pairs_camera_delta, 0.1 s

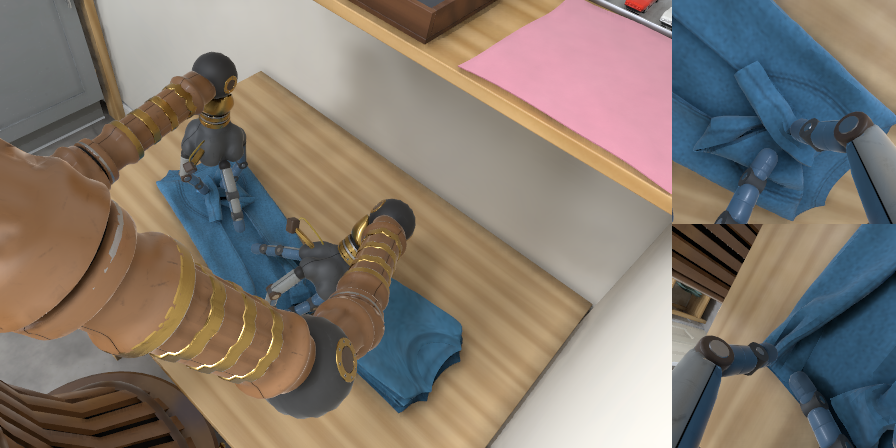R -113 168 1031, -75 61 27, 53 29 80, 24, tips 0 -23 179, 146 0 158, 0 21 178, -146 0 158. L -268 -87 1203, -17 65 74, -86 26 -43, 26, tips 0 23 179, 146 0 157, 0 -23 179, -146 0 158. Base. Camera 1756, 8 -62 -78

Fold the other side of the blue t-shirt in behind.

R: position x=-2 y=+0 z=-3 rotation rx=-0.5 ry=-0.8 rz=-0.1 grip=+8 thumb thumb_x=+0 thumb_y=+0 thumb_z=+0 index index_x=+1 index_y=+0 index_z=+0 middle middle_x=-1 middle_y=+9 middle_z=+3 ring ring_x=-1 ring_y=+0 ring_z=+0 | L: position x=+0 y=+0 z=-1 rotation rx=+0.2 ry=+0.1 rz=-0.1 thumb thumb_x=+0 thumb_y=+0 thumb_z=+0 index index_x=+0 index_y=+0 index_z=+0 middle middle_x=+0 middle_y=+0 middle_z=+0 ring ring_x=+0 ring_y=+0 ring_z=+0 | base forward=+0 left=+0 turn_left=+0.0
